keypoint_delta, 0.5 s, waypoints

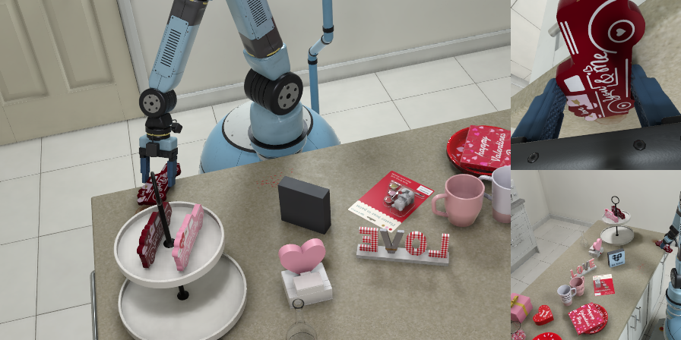R -399 1302 1510, -12 91 -40, 96 0 -30, 68. Camera 1321, -6 65 76, 100 10 0

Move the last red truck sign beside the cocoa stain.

R501500499484501505515501496
